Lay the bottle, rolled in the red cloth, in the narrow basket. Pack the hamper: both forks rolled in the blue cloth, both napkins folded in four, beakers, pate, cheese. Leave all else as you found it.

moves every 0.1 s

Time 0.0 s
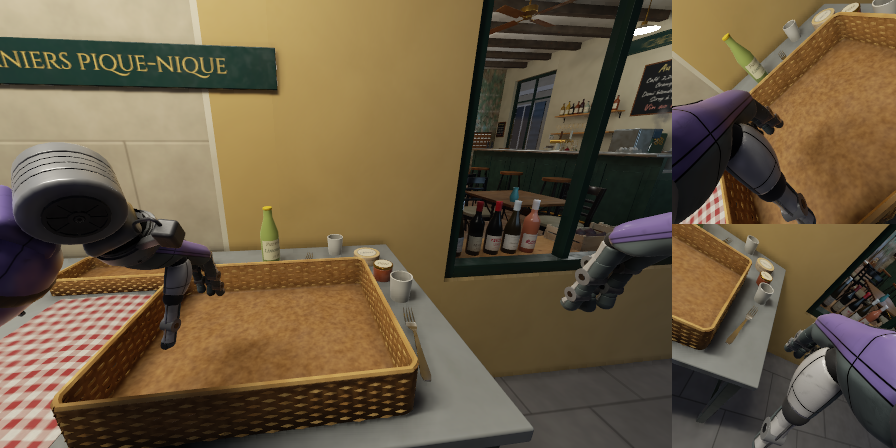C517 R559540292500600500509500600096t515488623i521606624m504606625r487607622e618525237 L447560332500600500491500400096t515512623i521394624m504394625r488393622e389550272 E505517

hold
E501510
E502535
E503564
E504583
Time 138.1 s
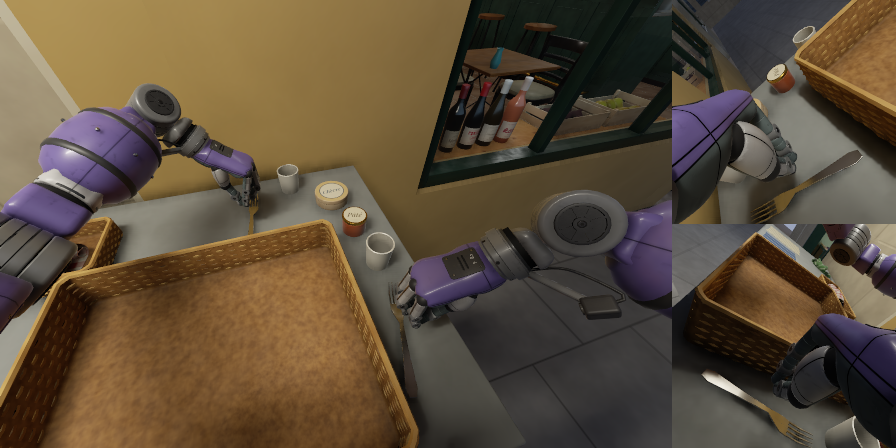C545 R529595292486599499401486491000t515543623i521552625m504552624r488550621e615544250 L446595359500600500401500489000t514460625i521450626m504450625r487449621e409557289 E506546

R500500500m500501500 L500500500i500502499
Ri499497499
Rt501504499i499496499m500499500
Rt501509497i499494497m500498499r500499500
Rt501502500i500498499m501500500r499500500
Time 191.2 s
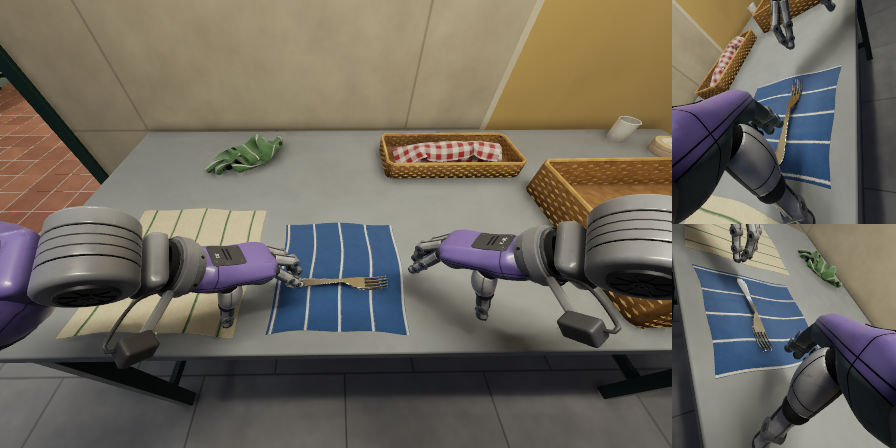C548 R541594297500600500429500570096t515489623i521605624m504605626r488602623e622534242 L470596293502600502418503443096t515512623i521394624m504394625r488393621e379546252 E500549

R496503498500499501500t500510501i500491501m500488499r500490499 L500502500t500486501i500509501m500510500r500510500
R493504497500498501500t500511501i500488501 L501504499t500485501i500512501m500512500r500512500
R492505496500497500500t500512500i500489500m500489500r500489500 L501505499t500487500i500512500m500512500r500512500
R493506496t500511499i500491499m500487500r500488500 L501505499t500487500i500511500m500512500r500513500
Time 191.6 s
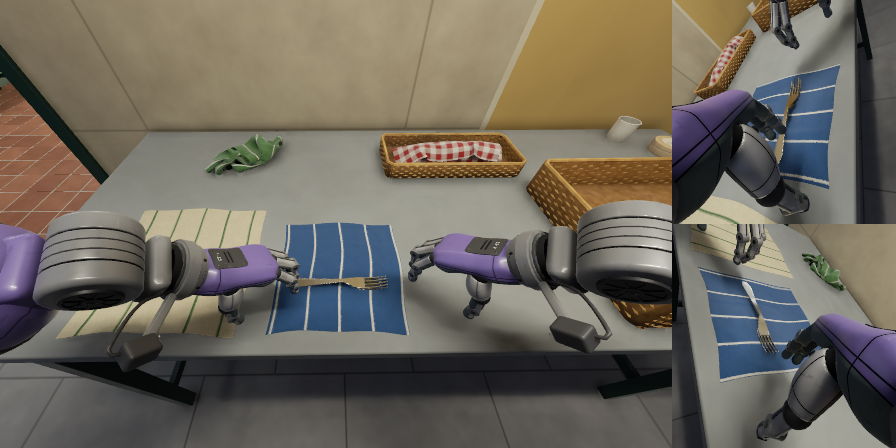C548 R539595296500600500427500568077t515501625i521592626m504593625r488593622e621535243 L470597293502600502418503444073t515496624i521408626m504407625r488407621e379547252 E500549

R493506496500498500500t500511500i500490500m500488501r500488500 L501505499t500486500i500511500m500512500r500512500
R492505496501497501500t500512500i500489500m500488500r500488500 L501504499t500486500i500512500m500512500r500512500
R492505496t500512500i500488500m500488500r500488500 L501504499t500489500i500512500m500512500r500512500
R493505497500498500500t500510500i500489500m500487500r500488500 L501505498t500491500i500512500m500512500r500512500
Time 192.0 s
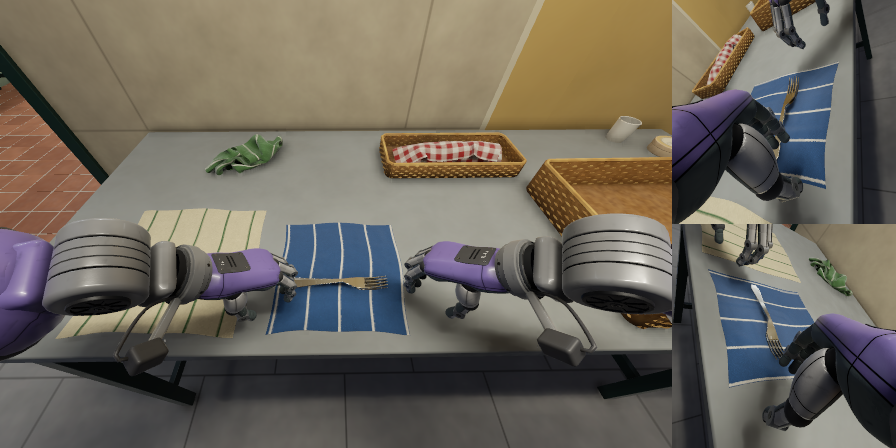C548 R536598295499600501425498566047t515516624i521578626m504576625r488576622e621536245 L471599292502600502418503443042t515479624i521423626m504422625r488423621e379548252 E500549

R493505497500498500500t500509500i500489500m500495500r500495500 L501505498t500502500i500505500m500505500r500505500
R493505497500498500500t500507500i500494500m500495500r500495500 L501504499t501489497i500508498m500503499r500505500
R492506496500498500500t500503500i500496500 L501505499t500499500i500504500m500503500
R492506496500498500500m500499500r500498500 L501505499t500498500m500504500r500503500
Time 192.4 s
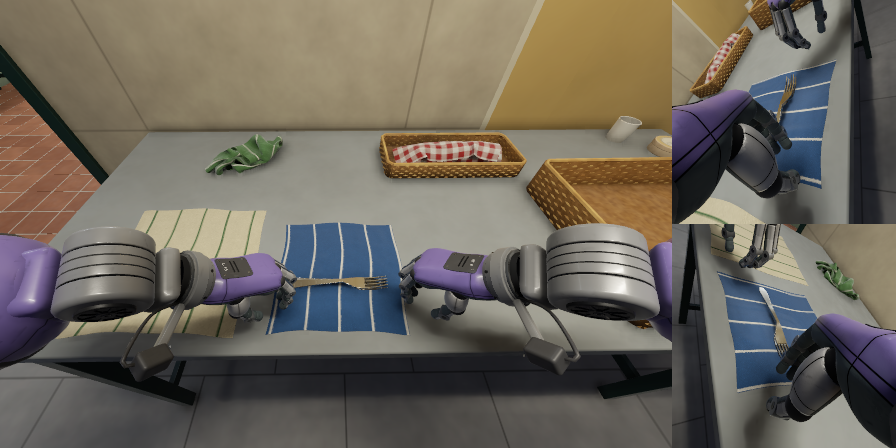C548 R533600293499600501423499563029t515525624i521568626m504568626r488568622e620538248 L471601292502600502418503443026t515472623i521432625m504429625r488431621e379549252 E500549

R492505496500498501500t501507499i500494499m500497499e498501506 L502504499t501491498i500506499m500504499
R493505497501497501500t500502500i500499500m500499500e498499506 L502504499t500502500i500501500m500500501
R493505497e497502506 L501505499t500497499i500503499m500501500
R492505497500498500500m500501500 L501505499t500505502i500497501m500500501
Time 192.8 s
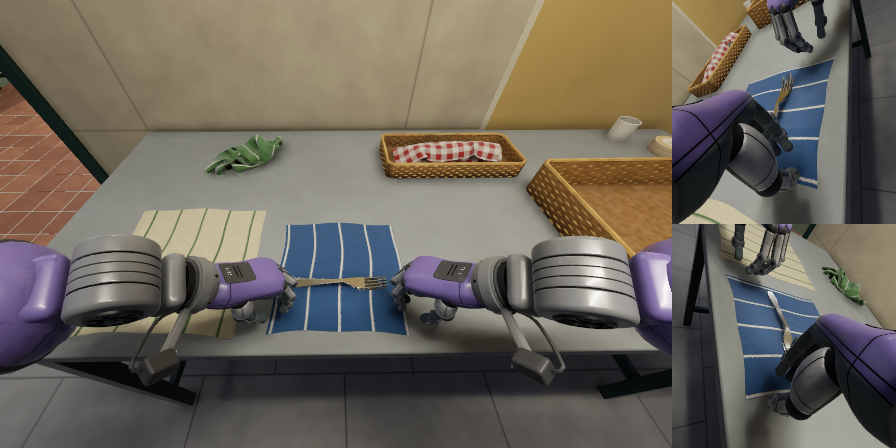C548 R529603292498600502421497561024t515527624i521566626m504567625r488568622e618539251 L472603291502600502418503444023t515471623i521435625m504432625r488432621e380550252 E500549

R492505496500498500500 L501505498m500501500
R493506496500498500500 L501505498t500503501
R492506496500498501500 L501504499
R493505497500498501500 L501504499
